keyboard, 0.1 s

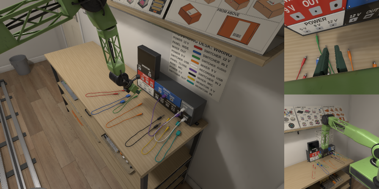R -22 790 960, 46 80 39, 65 -1 -76, 19. Base. Camera 1676, 1 65 76, 100 -1 0

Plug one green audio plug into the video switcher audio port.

> a6 f8 w5
